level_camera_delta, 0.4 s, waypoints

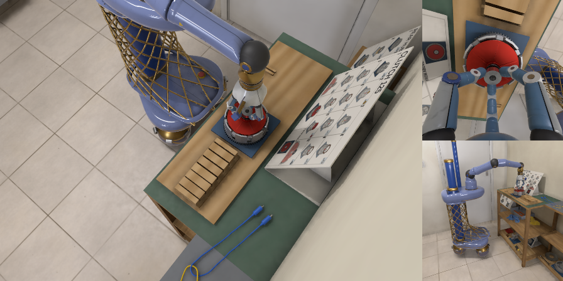R 63 906 508, -1 100 0, -56 -1 83, 26, tips 0 -22 145, 20 10 145, -17 8 144. Base. Camera 1838, -4 91 41, 100 5 0

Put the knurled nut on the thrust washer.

R500504500500500500485t499512495i493493497m508492495 B500500500
